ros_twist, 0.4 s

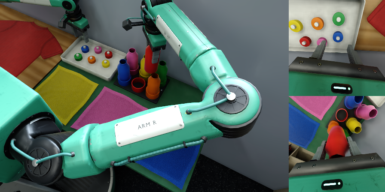R 544 -221 270, 0 1 -100, 62 79 1, 55. L 564 206 106, 0 0 -100, 1 100 0, 60. Base. Camera 76 -476 841, 44 26 -86, 56 -83 4

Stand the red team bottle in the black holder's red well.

right_twist: {linear: {x: -0.027, y: 0.124, z: -0.096}, angular: {x: 0.00, y: 0.01, z: -0.03}}
right_gripper: {position: 0.051}
left_twist: {linear: {x: 0.000, y: 0.001, z: 0.000}, angular: {x: 0.00, y: 0.00, z: 0.00}}
left_gripper: {position: 0.060}
cmd_vel: {linear: {x: 0.000, y: 0.000}, angular: {z: 0.000}}
